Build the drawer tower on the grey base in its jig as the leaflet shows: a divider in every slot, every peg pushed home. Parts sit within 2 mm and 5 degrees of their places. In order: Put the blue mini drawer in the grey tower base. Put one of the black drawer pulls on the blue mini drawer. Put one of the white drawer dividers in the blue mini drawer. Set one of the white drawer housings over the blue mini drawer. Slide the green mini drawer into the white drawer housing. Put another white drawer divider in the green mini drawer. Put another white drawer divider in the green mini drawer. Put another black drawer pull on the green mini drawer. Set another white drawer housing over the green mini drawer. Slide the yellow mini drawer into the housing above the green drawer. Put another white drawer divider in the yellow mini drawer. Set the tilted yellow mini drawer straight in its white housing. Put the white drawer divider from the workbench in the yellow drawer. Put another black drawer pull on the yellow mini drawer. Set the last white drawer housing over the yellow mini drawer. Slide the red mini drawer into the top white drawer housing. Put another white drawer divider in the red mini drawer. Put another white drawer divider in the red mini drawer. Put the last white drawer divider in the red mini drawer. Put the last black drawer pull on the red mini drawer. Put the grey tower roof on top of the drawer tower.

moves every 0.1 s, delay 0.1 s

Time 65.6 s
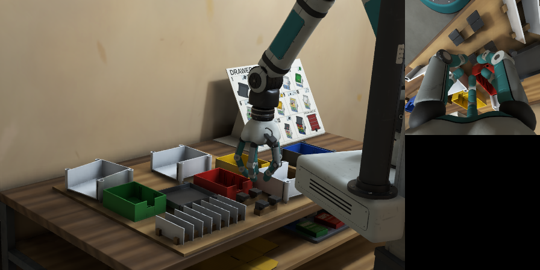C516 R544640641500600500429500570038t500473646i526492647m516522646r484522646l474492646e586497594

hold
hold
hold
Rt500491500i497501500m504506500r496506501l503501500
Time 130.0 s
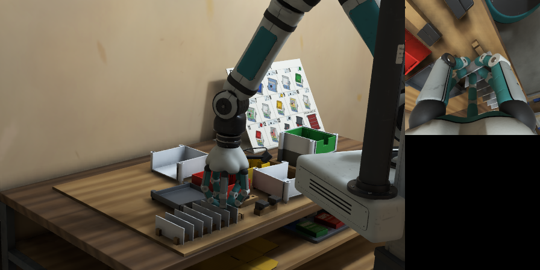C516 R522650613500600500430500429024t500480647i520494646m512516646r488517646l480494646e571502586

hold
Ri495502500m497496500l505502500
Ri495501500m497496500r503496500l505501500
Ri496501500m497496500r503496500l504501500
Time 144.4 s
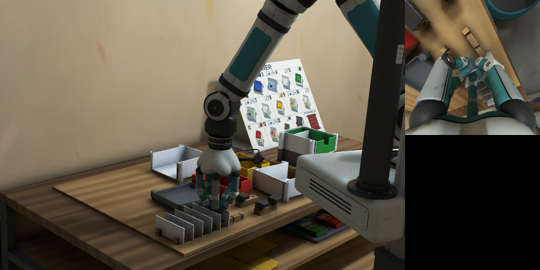C516 R517649608500600500430500429015t500480646i512495647m507511648r493511648l489495647e569502584

Ri495506496l504506497
hold
R501498500
R502490500
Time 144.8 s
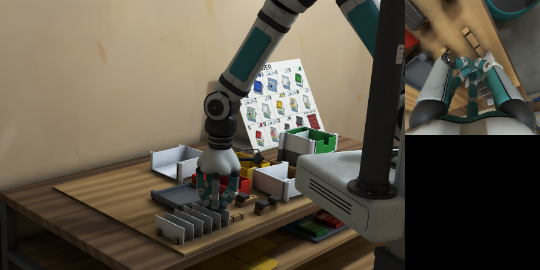C516 R517649608500600500430500429014t500480646i510496647m507511649r493511649l490496647e569502584

R502478500
R501464500
R502453501500501500500
R506451506500507501500
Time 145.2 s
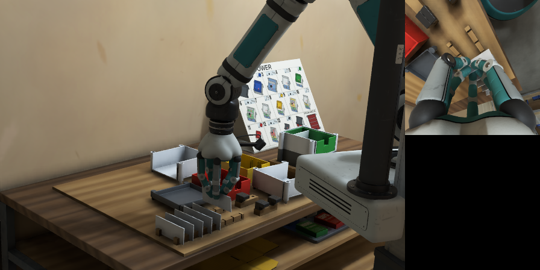C516 R517637608500600500429500429015t500480646i509496646m507511649r493511649l490496647e575498581

R512456514500513502500
R520469526500516502500
R526483536500517501500
R529491541500518501500
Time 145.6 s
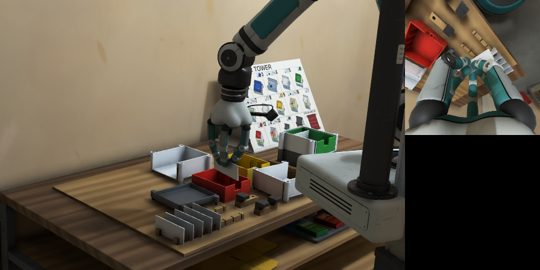C516 R523621617497600500417498445015t500480646i509496646m507511649r493511649l490496647e589491577

R530493542500518502500
R530493541501518502500
R530493541501518501500
R530493541501518501500
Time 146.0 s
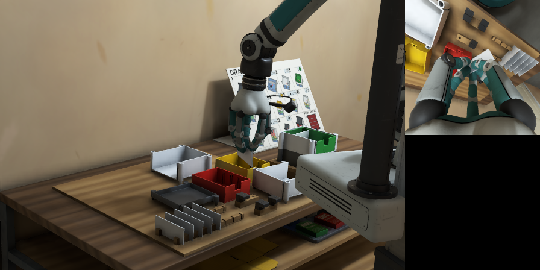C516 R536618636494600501405495470015t500480646i509496646m507511649r493511649l490496647e595490580

R530493541502518501500
R530493541502518501500
R530494541502518502500
R531494541502518501500
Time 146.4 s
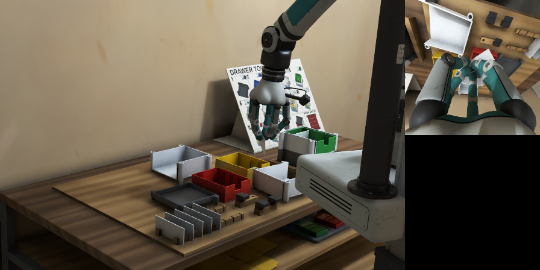C516 R549615655493600504400493498015t500480646i509496646m507511649r493511649l490496647e599491584

R531493540502518501500
R531494539502518501500
R532495539502518501500
R533495539502518501500
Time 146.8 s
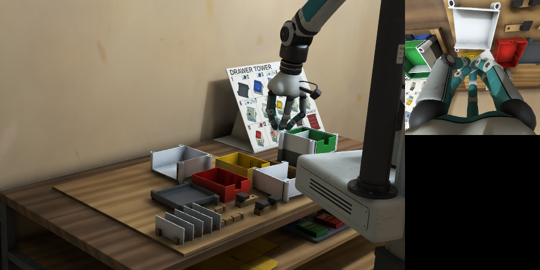C516 R562613673492599508404490525015t500480646i509496646m507511649r493511649l490496647e601492591

R534496538503518501500
R535497536503518500500
R536497535502518500500
R537499535502517500500
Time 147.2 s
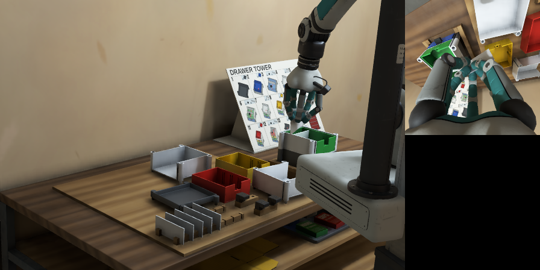C516 R577612690494599513414488551015t500480646i509496646m507511649r493511649l490496647e604495598

R536501534503517500500
R531506529502513500500
R524511522502508500500
R514513512
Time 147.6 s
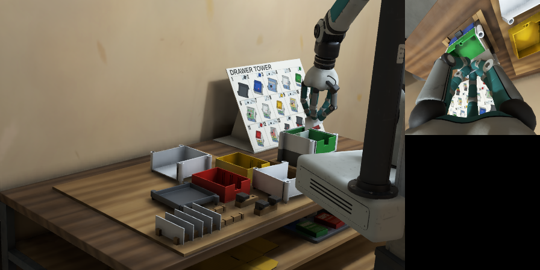C516 R592614705497599516428486568015t500480646i509496646m507511649r493511649l490496647e607499607

R506512504
R502506500
R501502499
hold
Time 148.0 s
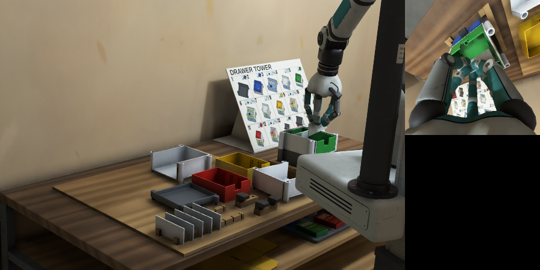C516 R594618707497598517429486569015t500480646i509496646m507511649r493511649l490496647e608501611

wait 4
R500499499
hold
hold
hold
R501500499
R500502499500500501500
R500503499500499501500
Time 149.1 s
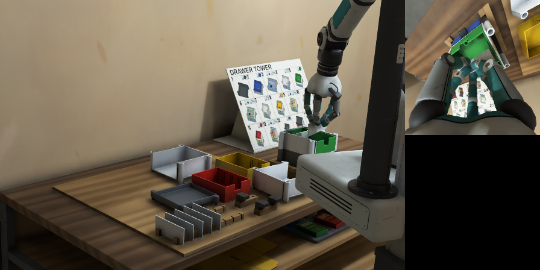C516 R594618707497598518429486569015t500480646i509496646m507511649r493511649l490496647e608501611

R501504499
R500504498
R499502497
R498500497500500501500
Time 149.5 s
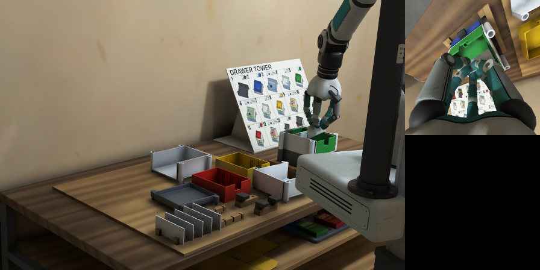C516 R594620707496598517428485568015t500480646i509496646m507511649r493511649l490496647e608502612

R500501498499500502500
R502503500496500504500
R503504502495500505500
R503504503496500505500
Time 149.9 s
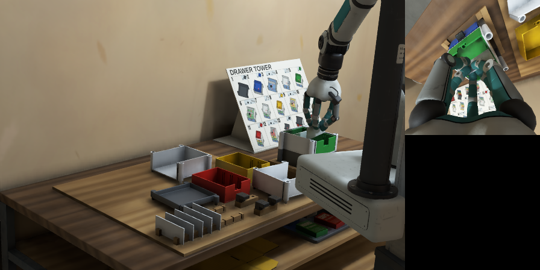C516 R593621706493599515429485569015t500480646i509496646m507511649r493511649l490496647e608503613

R503504501
R502504500499500501500
R501505499
R501505499
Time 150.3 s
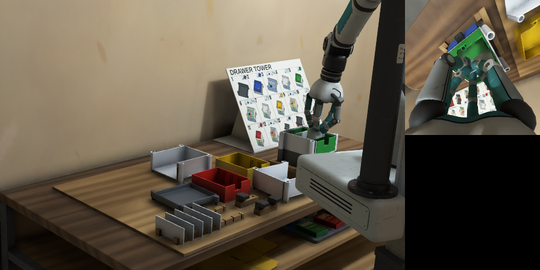C516 R594624707489599510429485569015t500480646i509496646m507511649r493511649l490496647e609505616

R501504499
R501504499
R500505499
R500505499
